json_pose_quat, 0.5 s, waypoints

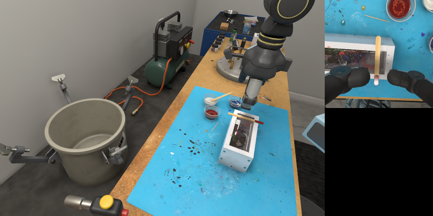R 303 357 1043, 0 0 -100, 71 -71 0, 22, tips 0 -24 158, 30 117 164, 0 21 160, -30 117 164. Camera -38 775 1395, 71 -29 -64, -35 -94 3
{"arm": {"position": [0.303, 0.357, 1.043], "rotation": [0.002, 0.924, 0.381, 0.000], "gripper": 0.022, "thumb": [0.000, -0.024, 0.158], "index": [0.030, 0.117, 0.164], "middle": [0.000, 0.021, 0.160], "ring": [-0.030, 0.117, 0.164]}}

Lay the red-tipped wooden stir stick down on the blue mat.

{"arm": {"position": [0.311, 0.364, 1.013], "index": [0.030, 0.124, 0.157], "middle": [0.000, 0.022, 0.160], "ring": [-0.030, 0.125, 0.157]}}
